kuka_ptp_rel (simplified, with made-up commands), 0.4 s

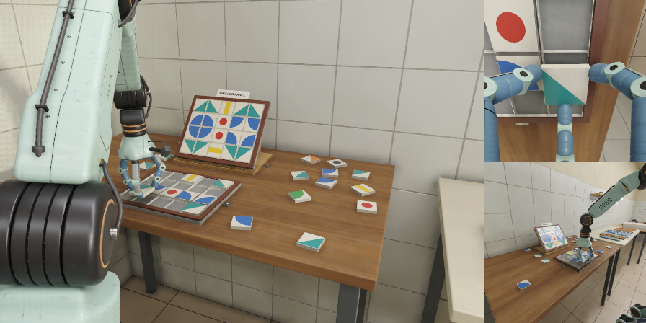R joints -48 30 99 -10 45 -112, 325 379 46, 0 0 -100, -97 23 0, 51, tips 0 -34 146, 30 18 146, -26 15 146. Torso joints 237. Base. Camera -171 -405 471, 70 61 -37, 65 -76 -1

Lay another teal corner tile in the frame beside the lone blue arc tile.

PTP_REL {A1 0.36, A2 0.99, A3 0.30, A4 -0.19, A5 -1.33, A6 -0.05}
GRIP(36.1)
SET_thumb({thumb_x 0.0, thumb_y -1.7, thumb_z 1.1})
SET_index({index_x 3.5, index_y 0.4, index_z 1.5})
SET_middle({middle_x -2.6, middle_y 1.5, middle_z 1.6})
